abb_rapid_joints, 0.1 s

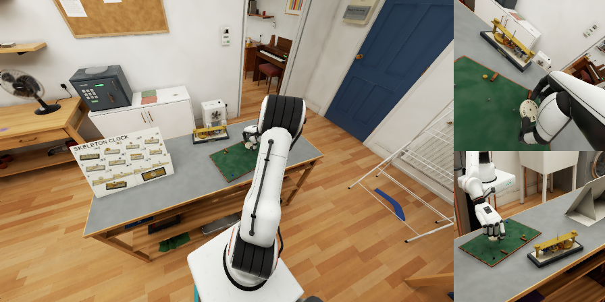R joints 47 34 99 45 31 -90, 578 -406 65, -1 0 -100, 99 -15 -1, 31, tips 23 31 158, 24 101 158, 9 64 89, -15 60 80, -31 60 72. Torso joints 535. Camera 10 113 783, 60 -36 -72, -52 -86 0
MoveAbsJ [46.6,33.9,98.7,45.4,31.4,-90.2], vmax, fine, tool0;
g_MoveTo 30.7;
Set_thumb [22.6,30.9,158.2];
Set_index [23.5,101.5,157.6];
Set_middle [9.0,64.4,89.0];
Set_ring [-14.6,60.2,79.5];
Set_little [-31.3,60.0,72.5];
Set_torso [534.9];

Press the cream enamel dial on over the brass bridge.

MoveAbsJ [40.7,33.0,98.4,40.7,23.1,-70.7], vmax, fine, tool0;
g_MoveTo 15.6;
Set_thumb [23.4,42.9,154.6];
Set_index [25.1,90.4,153.7];
Set_middle [9.0,64.4,88.9];
Set_ring [-15.0,60.6,79.1];
Set_little [-30.7,60.0,72.5];
